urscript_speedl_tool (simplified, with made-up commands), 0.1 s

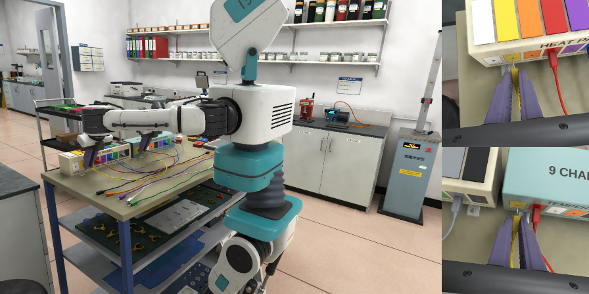R -390 421 1338, -42 86 28, 57 0 82, 12. L -555 421 1096, -42 86 29, 56 0 83, 12. Base. Camera 471, 1 28 96, 100 -4 0

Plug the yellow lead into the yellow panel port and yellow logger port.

right: speedl(in_tool([0.035, 0.000, 0.017, 0.00, 0.00, 0.00]), a=5)
right: rq_move(255)
left: speedl(in_tool([0.037, -0.002, 0.028, 0.00, 0.00, 0.00]), a=5)
left: rq_move(255)
set_base([0.000, 0.000, 0.00])
